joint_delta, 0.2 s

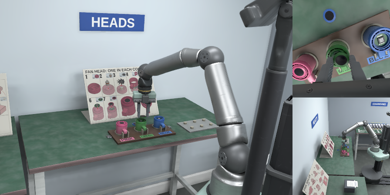R joints 35 31 28 89 -15 65 40, 571 -143 96, 0 0 -100, -69 -72 0, 33. Torso joints 382. Base. Camera -229 933 644, 56 -76 -32, -79 -61 6

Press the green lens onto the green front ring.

R490509498499495491504494 B500500500
